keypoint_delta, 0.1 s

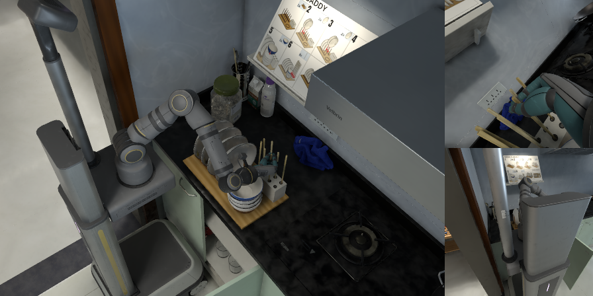R 184 1277 1026, 28 17 95, 94 16 -30, 0, tips 12 34 105, 14 44 106, 6 37 57. Base. Camera 2323, 0 77 64, 100 0 0

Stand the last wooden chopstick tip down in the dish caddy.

R500500500499501501499501501t501497500i500503500m500500501 B500500500
